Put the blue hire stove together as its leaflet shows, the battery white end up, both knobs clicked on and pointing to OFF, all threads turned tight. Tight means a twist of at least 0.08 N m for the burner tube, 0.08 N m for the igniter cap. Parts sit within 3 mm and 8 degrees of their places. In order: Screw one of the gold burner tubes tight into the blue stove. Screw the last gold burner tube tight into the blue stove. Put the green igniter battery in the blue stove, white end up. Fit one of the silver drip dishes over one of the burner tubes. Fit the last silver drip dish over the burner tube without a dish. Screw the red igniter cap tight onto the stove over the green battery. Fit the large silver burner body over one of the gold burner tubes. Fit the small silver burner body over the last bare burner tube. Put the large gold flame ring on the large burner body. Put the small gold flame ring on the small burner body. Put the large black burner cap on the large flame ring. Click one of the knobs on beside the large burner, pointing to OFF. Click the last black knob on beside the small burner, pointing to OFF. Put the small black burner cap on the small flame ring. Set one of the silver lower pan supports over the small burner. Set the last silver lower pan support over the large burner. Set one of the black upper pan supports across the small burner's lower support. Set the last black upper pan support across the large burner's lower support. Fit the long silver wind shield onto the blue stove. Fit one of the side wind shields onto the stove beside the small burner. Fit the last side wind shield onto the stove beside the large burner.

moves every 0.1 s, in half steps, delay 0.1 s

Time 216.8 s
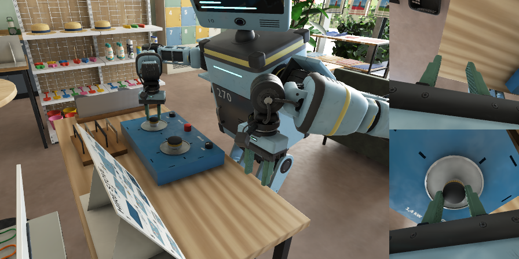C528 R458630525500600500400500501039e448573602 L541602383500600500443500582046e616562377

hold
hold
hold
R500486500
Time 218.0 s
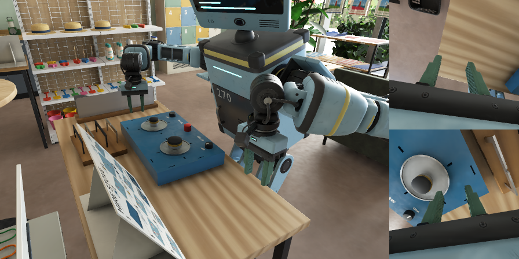C528 R434621524501600500403501474039e447569600 L541603383500600500443500582046e616563377

R404498498501468502500
R409510499500470500496
R415528498499472503500
R437540500499478503500
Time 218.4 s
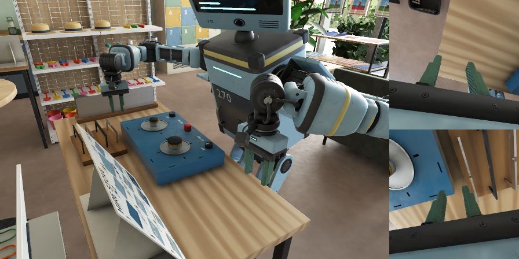C528 R413622524501600500412501452030e444570594 L541602383500600500443500582046e616563377

R468544500501488502500
R489536500
R497518499
hold
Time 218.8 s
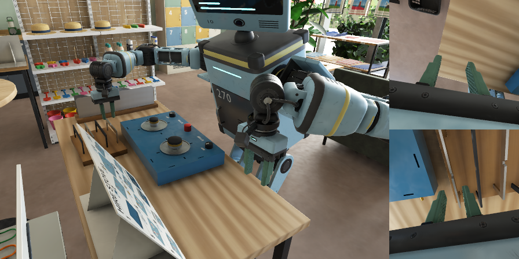C528 R407630524500600500416500445030e444573592 L541602383500600500443500582046e616563377

hold
R500518496e498498496
R501534491500498500500
R501538491
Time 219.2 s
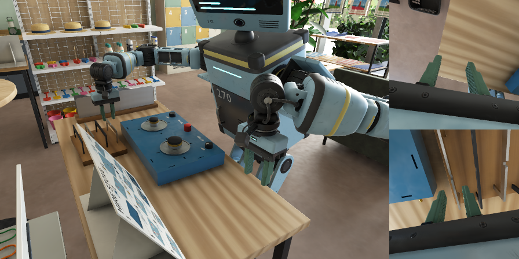C528 R407633523500600500416500445030e443573591 L541602383500600500443500582046e616563377

R498532496
R500518500
hold
hold
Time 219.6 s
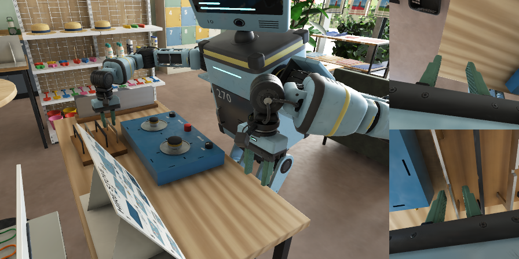C528 R407638523500600500417500445030e443575591 L541602383500600500443500582046e616563377

R500500500500500500470
hold
hold
hold
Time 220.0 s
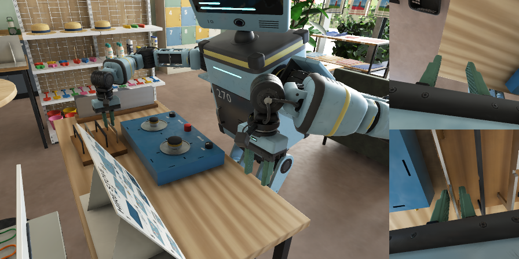C528 R407638523500600500417500445005e443575591 L541602383500600500443500582046e616563377

hold
hold
R500474500
R500448500
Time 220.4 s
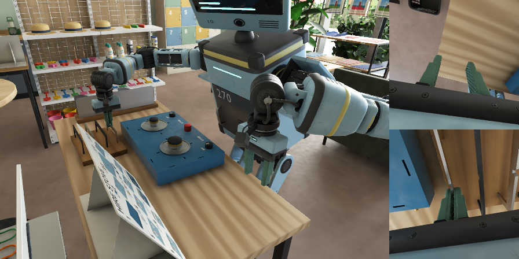C528 R407636523500600500417500445003e443574591 L541603383500600500443500582046e616563377

R500428500
R503422501
R506416500500494500500
R514418498500486500500e503466503
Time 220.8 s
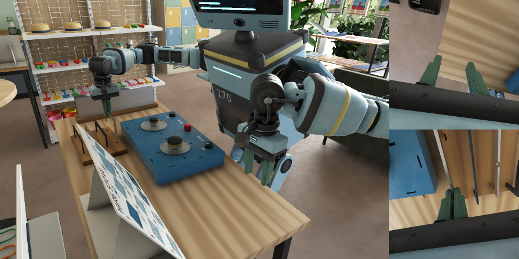C528 R408619523500600500418500443003e443569592 L541602383500600500443500582046e616563377

R530428499500472500500e505468507
R547442498500458500500e505478511
R556462499501450497500e505488513
R559474497499446498500e506492515
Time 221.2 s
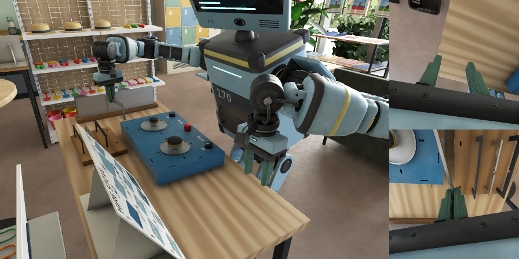C528 R417607523500600500438500422003e444564594 L541603383500600500443500582046e616563377

R563486496500442500500
R568500498502438499500
R568496496500438500500
R568500498499438498500
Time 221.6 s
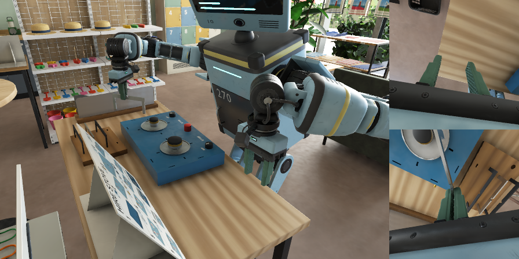C528 R431605522500600500480500402003e446564597 L541602383500600500443500582046e616563377

R568500498501436497500
R568500498501438497500e502498504
R568504496499440498500e501496497
R561512496500444500500e499500498
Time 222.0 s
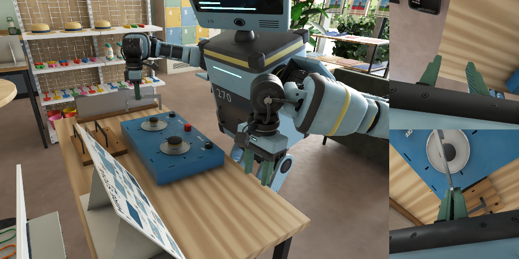C528 R446605521500600501528501404003e446563597 L541602383500600500443500582046e616563377

R549538497500456500500e498514501
R530560499499472498500e500526504
R513564501501486497500e500526500
R503554501e500520500
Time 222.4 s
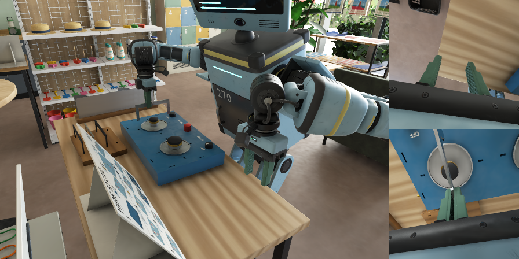C528 R454616521501600501550501413003e446568597 L541602383500600500443500582046e616563377

R500538500
R500524500
R500510500
R500504500
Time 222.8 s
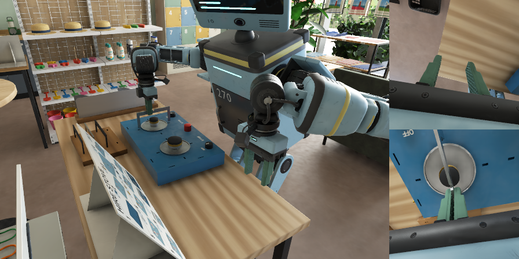C528 R454622521501600501550501413003e446570598 L541602383500600500443500582046e616563377

hold
hold
R497502503498500501500
R495504509
R497506508
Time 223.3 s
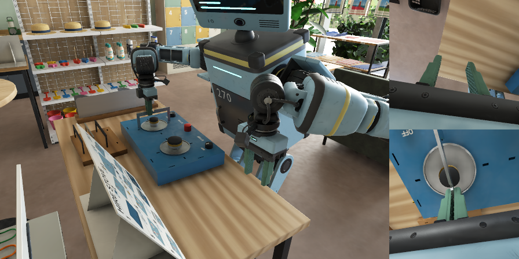C528 R454623522501600500550500413003e447571599 L541602383500600500443500582046e616563377

R499510503
R500516500501500502500
R500518500
R500518500
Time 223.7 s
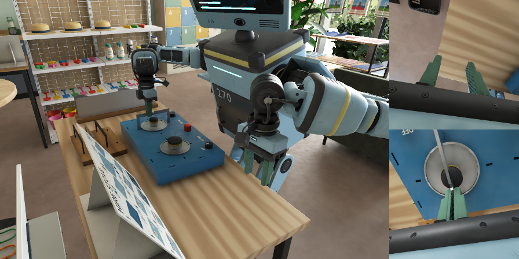C528 R453626522500600501550500413003e447572599 L541602383500600500443500582046e616563377

R500516500
R500510500
hold
hold
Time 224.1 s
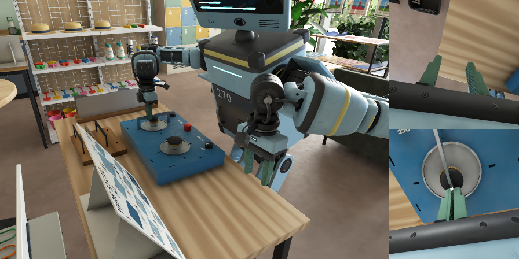C528 R453628522500600501550501413003e447573599 L541602383500600500443500582046e616563377

R500504500500500500527
hold
hold
hold
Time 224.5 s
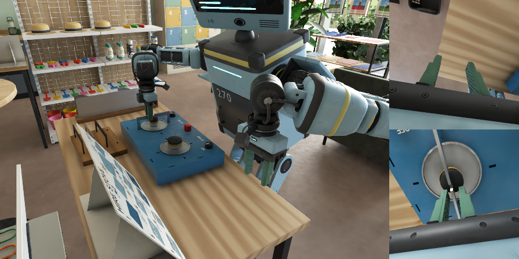C528 R453629522500600501550501413031e447573599 L541602383500600500443500582046e616563377

hold
hold
R500486500
R500462500
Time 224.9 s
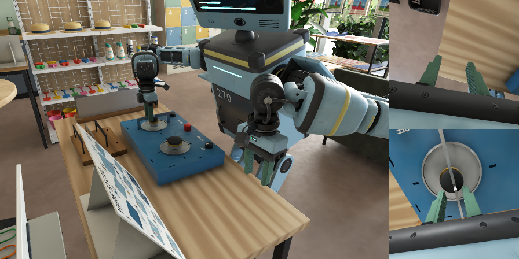C528 R453627522500600501550501413030e447573599 L541602383500600500443500582046e616563377

R484452498500510500500
R456462492500528500500
R433480489500542500500
R425492490500548500500e495492487
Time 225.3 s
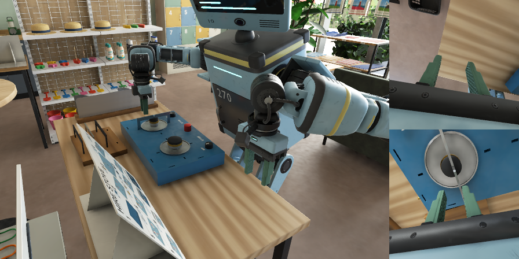C528 R445620521500600501533501406030e446570598 L541602383500600500443500582046e616563377

R422498489500550500500e493492483
R422500489500550500500e492496480
R422500489498550501500
R421500487498550501500
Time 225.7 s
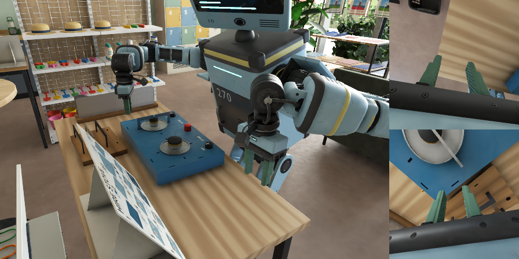C528 R427619518501600500495500400030e444569594 L541602383500600500443500582046e616562377

R422500489501550502500
R422500489501550502500
R421500487498548501500
R421500487498550501500
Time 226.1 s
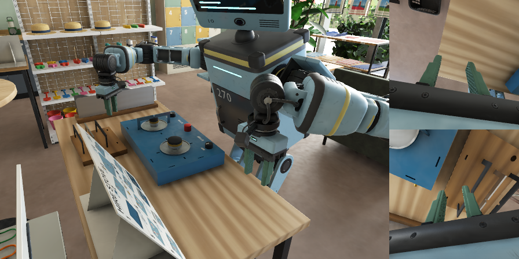C528 R410619516501600500458500409030e442570586 L541602383500600500443500582046e616562377

R422500489501550502500e488492455
R424500488501548502500
R424510488501548502500
R429528490500546500500
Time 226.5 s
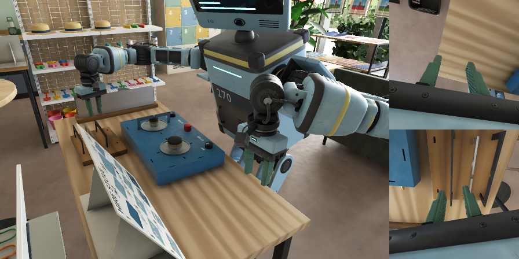C528 R393620513500600500427500431030e439569575 L541602383500600500443500582046e616563377

R447542492500534500500
R470548495499518503500
R488540498
R498518501
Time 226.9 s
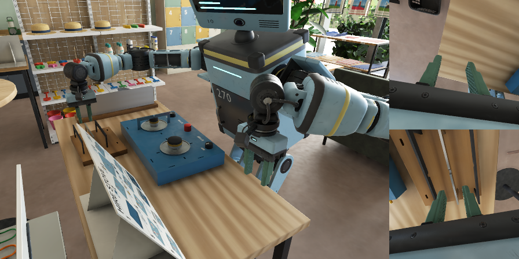C528 R385629512500600500417500445030e438573569 L541602383500600500443500582046e616563377

hold
hold
hold
R504516490500502500500
R508532482
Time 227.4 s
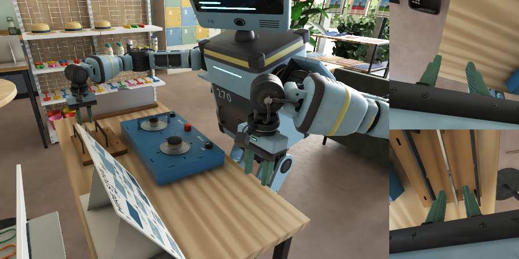C528 R385630512500600500417500445030e438574568 L541602383500600500443500582046e616563377

R507540486
R504536494
R501522497
hold
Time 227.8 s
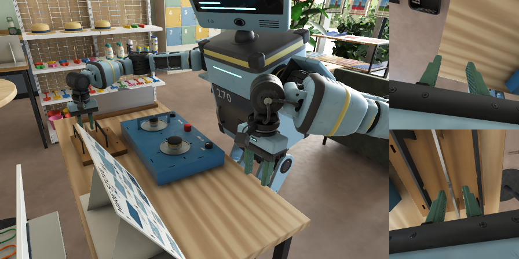C528 R387638509500600500416500445030e439578567 L541602383500600500443500582046e616563377

hold
R500500500502500499470
hold
hold
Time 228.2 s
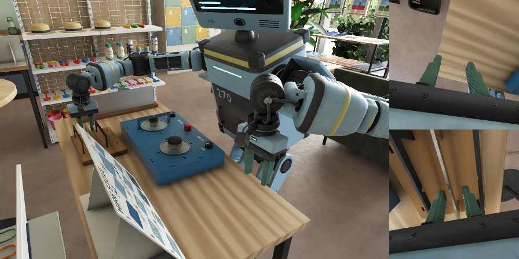C528 R387638509500600500416500445022e438578566 L541602383500600500443500582046e616563377

hold
hold
hold
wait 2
R500472500e500480504
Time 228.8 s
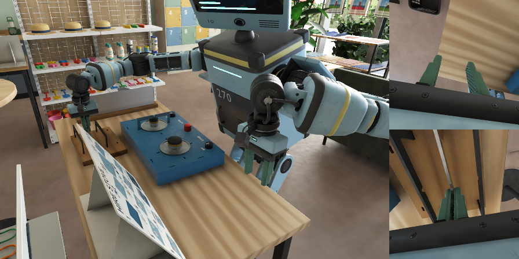C528 R387638509500600500417500445003e438578566 L541602383500600500443500582046e616563377

R500444500
R500422500
R503418501
R509410496500496500500
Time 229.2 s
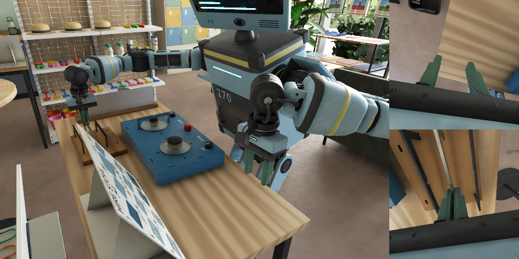C528 R387626509500600500416500445003e438570567 L541602383500600500443500582046e616563377

R520414492500490500500
R541424483500482500500e502464510
R562442477499472498500e504470516
R575464471499466498500
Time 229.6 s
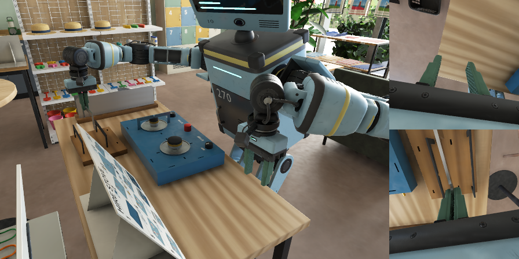C528 R393608507500600500423500437003e439563569 L541603383500600500443500582046e616563377

R578484470500464500500
R580498469499464498500
R580498469499464498500
R580498469500464500500
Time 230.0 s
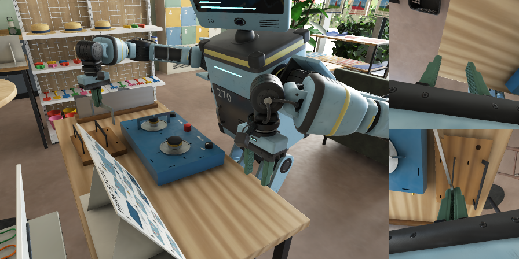C528 R411605500500600500443500418003e439563571 L541602383500600500443500582046e616562377

R582500468500462500500e499496492
R580500469499462498500e499494487
R580500469499464498500e499498481
R580498469499464498500e499498477
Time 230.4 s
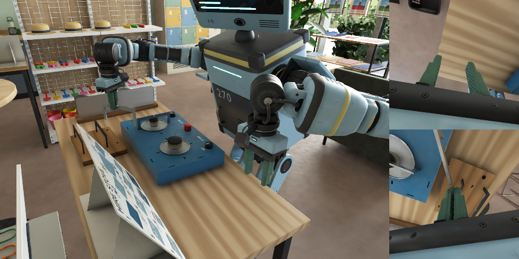C528 R428605493500600500469500405003e439562569 L541602383500600500443500582046e616562377

R580500469501464497500e498500475
R578498470500464500500e500498468
R580500469500464500500e500498463
R582500468500462500500e500496459
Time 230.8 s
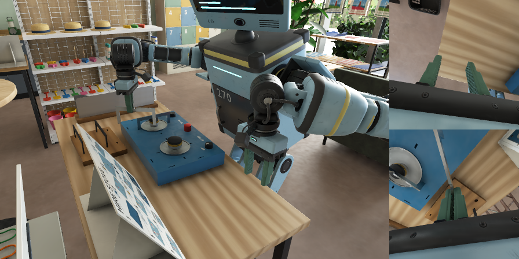C528 R446605487500600500496500400003e439562562 L541602383500600500443500582046e616562377

R580500469499462498500
R580498469499464498500
R580498469500464500500
R580502469500464500500
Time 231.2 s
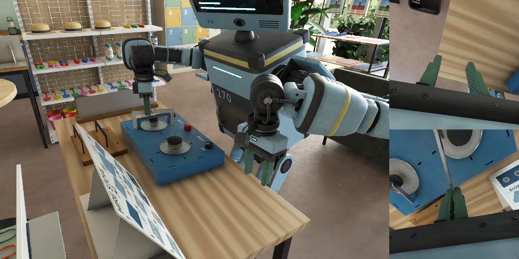C528 R464605480500600500525500403003e439561551 L541602383500600500443500582046e616563377

R578506470500464500500
R564532476499470498500
R545558484499480498500e507526469
R523568493502490499500e502530484
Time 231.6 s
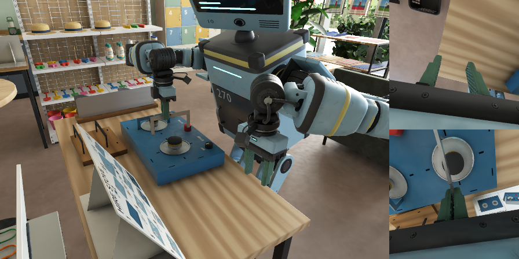C528 R480610474500600500547500412003e441565540 L541602383500600500443500582046e616563377

R506560498e500530496
R500546500e499526503
R500526500
hold
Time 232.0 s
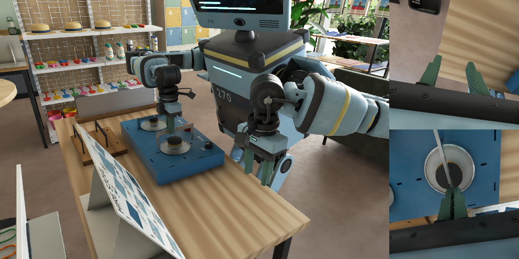C528 R481621473500600501550500413003e441570540 L541602383500600500443500582046e616562377

R500502500
hold
hold
R495502504
R490506508498500501500
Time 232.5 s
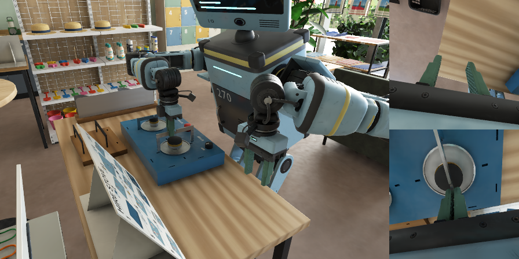C528 R481622473500600501550500413003e441570540 L541602383500600500443500582046e616562377

R494510507
R499512503
R500514500
R500516500
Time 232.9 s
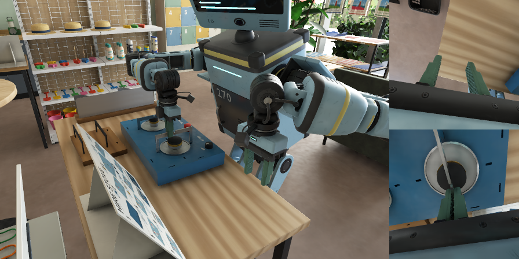C528 R480625475500600500550500413003e441572542 L541602383500600500443500582046e616562377

R500520500
R500518500
R500510500
hold
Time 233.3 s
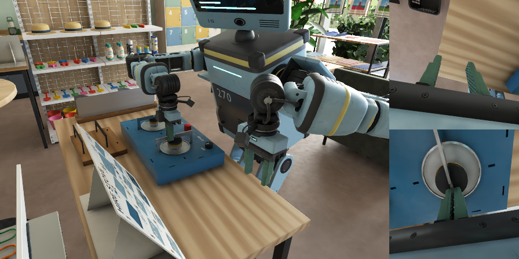C528 R480628475500600500550500413003e441574542 L541602383500600500443500582046e616562377

hold
R500506500500500500527
hold
hold
hold
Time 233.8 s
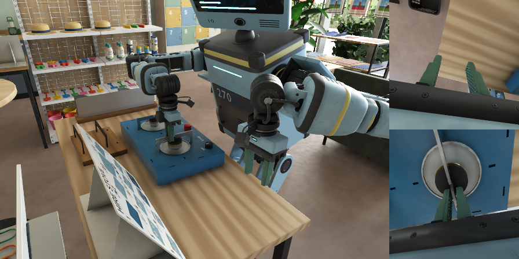C528 R480628474500600500550500413024e441574541 L541603383500600500443500582046e616562377

hold
hold
R499488503
R499464503
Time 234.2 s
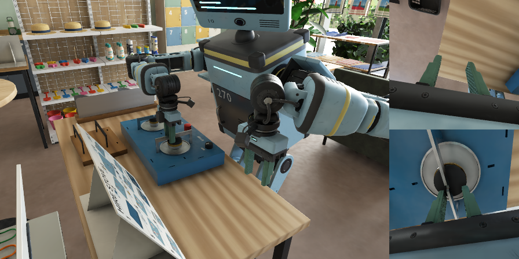C528 R480628474500600500550500413030e441574542 L541602383500600500443500582046e616563377

R484452509500506500500
R457462522500520500500
R438478532500530500500
R429492538500534500500
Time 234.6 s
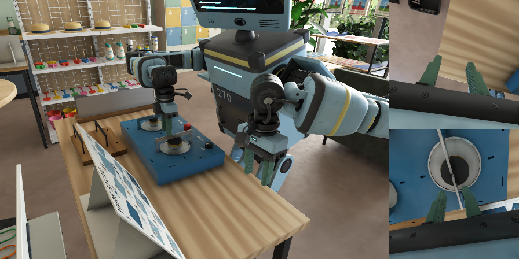C528 R474620478500600500541500409030e439570549 L541602383500600500443500582046e616562377

R427498539500536500500e492494564
R429500538500536500500e495494561
R427500539500536500500e498498557
R425500539502536499500e501500554
